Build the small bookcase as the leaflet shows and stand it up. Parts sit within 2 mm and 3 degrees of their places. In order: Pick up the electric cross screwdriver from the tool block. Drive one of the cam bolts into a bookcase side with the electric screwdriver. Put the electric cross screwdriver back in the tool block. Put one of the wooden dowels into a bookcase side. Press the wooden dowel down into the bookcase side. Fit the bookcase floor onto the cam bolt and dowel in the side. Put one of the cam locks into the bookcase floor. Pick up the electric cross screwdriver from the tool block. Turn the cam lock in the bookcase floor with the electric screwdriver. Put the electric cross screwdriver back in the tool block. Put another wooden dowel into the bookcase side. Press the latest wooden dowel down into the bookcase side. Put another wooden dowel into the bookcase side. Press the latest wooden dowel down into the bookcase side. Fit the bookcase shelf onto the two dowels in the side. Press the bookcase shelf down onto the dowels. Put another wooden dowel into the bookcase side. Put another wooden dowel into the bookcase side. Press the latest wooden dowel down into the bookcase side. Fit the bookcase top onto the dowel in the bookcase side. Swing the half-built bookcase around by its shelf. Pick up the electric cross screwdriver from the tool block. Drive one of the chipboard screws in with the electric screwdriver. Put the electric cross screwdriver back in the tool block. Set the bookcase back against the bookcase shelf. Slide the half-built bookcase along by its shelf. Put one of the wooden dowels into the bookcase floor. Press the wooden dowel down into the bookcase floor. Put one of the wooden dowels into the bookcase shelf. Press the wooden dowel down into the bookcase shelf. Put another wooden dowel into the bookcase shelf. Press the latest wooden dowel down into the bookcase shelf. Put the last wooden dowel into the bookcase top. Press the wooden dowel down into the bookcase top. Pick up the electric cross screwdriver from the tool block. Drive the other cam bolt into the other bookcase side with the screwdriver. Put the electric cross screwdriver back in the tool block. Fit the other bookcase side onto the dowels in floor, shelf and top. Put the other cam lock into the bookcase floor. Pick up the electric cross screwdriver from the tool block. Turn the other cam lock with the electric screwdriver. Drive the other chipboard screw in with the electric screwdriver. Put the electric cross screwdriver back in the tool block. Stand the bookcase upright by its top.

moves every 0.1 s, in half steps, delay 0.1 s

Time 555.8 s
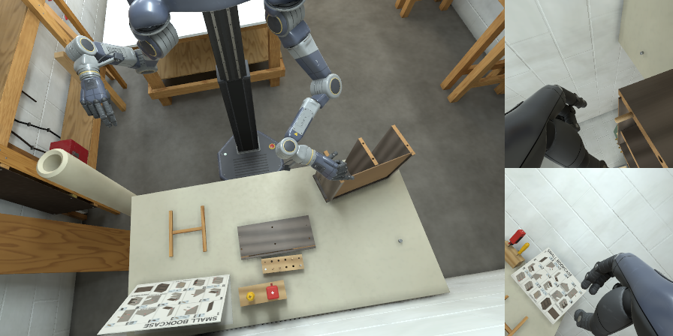C566 R374671373507586449539451422030t515524624i523569625m506569626r490540566l479539559e374698465 L572727348584540536460501592069t515511623i515398625m506457574r490460566l479461559e559701420

hold
L500500502497500506500t500493501i500510501
L500498500494502515500t500489501
L502498500493506523500t500486501i500512501
